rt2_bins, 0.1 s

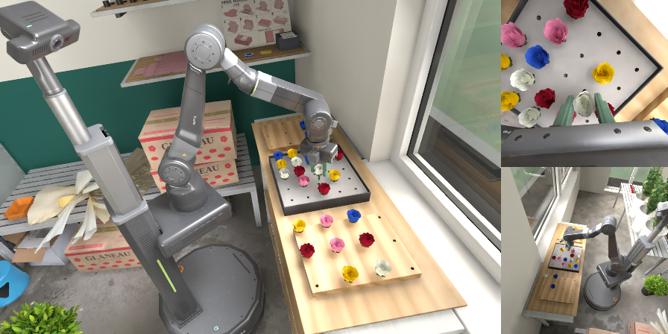R 429 -343 107, 11 3 -99, 26 -96 0, 34. Base. Camera -156 -852 751, 41 67 -62, 79 -60 -12

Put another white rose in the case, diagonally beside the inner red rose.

0 128 128 121 128 128 128 180 128 128 128
